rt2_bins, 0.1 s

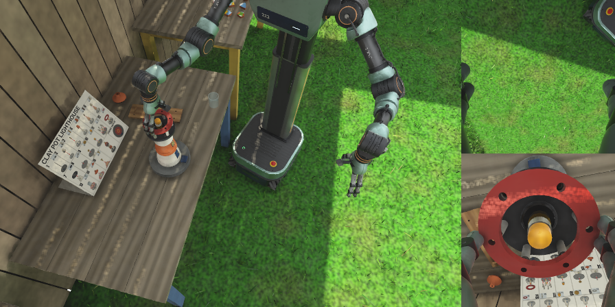R 659 -274 342, 0 -1 -100, 98 21 0, 120, tips 0 -68 146, 12 69 147, -12 69 147. L 467 511 338, 1 -1 -100, -83 -56 0, 126, tips 0 79 143, 12 -78 144, -12 -78 144. Base. Camera 1168 414 1444, -42 -26 -87, -54 84 0

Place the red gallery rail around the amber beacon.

0 128 128 126 128 128 128 41 128 128 128 128 128 128 128 128 128 128 128 128 128 128 128 0 128 128 128 128 128 128 128 128 128 128 128 128
